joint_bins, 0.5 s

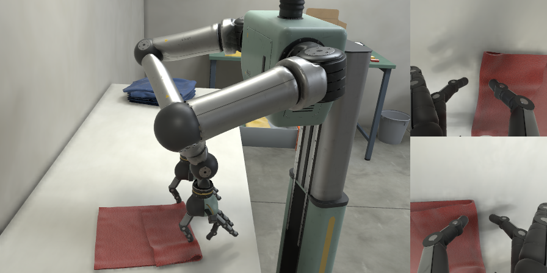R joints 78 23 -126 122 -60 -30 7, 292 -117 846, 0 -1 -100, -100 5 0, 38, tips 0 -29 145, 23 102 129, 0 27 146, -23 102 130. L joints 80 16 -127 120 -59 -28 12, 294 88 846, 1 1 -100, 100 4 1, 38, tips 0 28 145, 23 -101 130, 0 -27 147, -23 -103 129. Torso joints 859. Base. Camera 548 1070 1625, -23 -88 -41, -97 23 5

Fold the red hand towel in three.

138 139 140 132 118 142 176 78 128 128 128 128 128 128 128 128 128 128 128 128 138 140 140 133 118 140 164 77 128 128 128 128 128 128 128 128 128 128 128 128 128 128 128 128
